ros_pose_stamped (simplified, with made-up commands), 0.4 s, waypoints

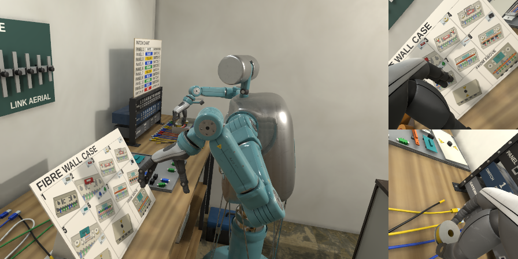R 478 -348 100, 1 0 -100, 71 70 1, 21, tips 15 22 124, 14 72 125, 6 45 62. L 271 541 199, 0 0 -100, -100 0 0, 96, tips 15 12 123, 21 -106 124, 4 -106 125. Base. Camera 78 1179 574, 18 -94 -30, -97 -22 8
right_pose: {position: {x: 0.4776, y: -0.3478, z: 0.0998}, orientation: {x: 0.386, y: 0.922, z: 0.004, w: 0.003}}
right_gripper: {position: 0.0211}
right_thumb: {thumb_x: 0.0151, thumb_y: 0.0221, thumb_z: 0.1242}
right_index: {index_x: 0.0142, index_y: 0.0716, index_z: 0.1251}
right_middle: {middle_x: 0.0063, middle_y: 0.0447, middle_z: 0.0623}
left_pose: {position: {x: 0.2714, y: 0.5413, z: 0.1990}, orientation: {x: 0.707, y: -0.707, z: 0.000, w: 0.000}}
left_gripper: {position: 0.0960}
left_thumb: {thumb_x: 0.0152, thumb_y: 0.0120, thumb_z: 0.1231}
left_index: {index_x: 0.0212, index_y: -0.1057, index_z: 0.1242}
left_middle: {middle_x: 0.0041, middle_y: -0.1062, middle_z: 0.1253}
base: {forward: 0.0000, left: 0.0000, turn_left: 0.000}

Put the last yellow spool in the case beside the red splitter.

right_pose: {position: {x: 0.4982, y: -0.4461, z: 0.0988}, orientation: {x: 0.399, y: 0.917, z: 0.001, w: 0.006}}
right_gripper: {position: 0.0057}
right_thumb: {thumb_x: 0.0162, thumb_y: 0.0417, thumb_z: 0.1193}
right_index: {index_x: 0.0172, index_y: 0.0517, index_z: 0.1202}
right_middle: {middle_x: 0.0063, middle_y: 0.0448, middle_z: 0.0622}
left_pose: {position: {x: 0.2714, y: 0.5414, z: 0.1990}, orientation: {x: 0.707, y: -0.707, z: 0.000, w: 0.000}}
